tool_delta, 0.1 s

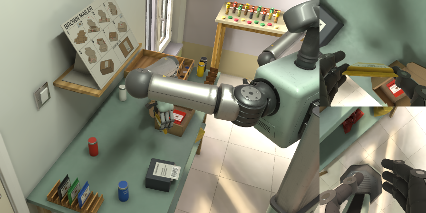R 490 1049 1301, -15 97 20, 82 1 57, 31, tips 0 -25 145, 23 24 147, 0 24 147, -23 23 147. L 43 1011 1144, -13 99 8, -46 -13 88, 70, tips 0 41 147, 23 -54 147, 0 -47 147, -23 -55 147. Base. Camera 2023, 3 63 77, 100 -4 0

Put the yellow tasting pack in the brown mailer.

R500500500500500500501t500500499i500500500m500500500r500500500 L451520503502495486485t500495500i500500500m500506500r500500500 B500500500
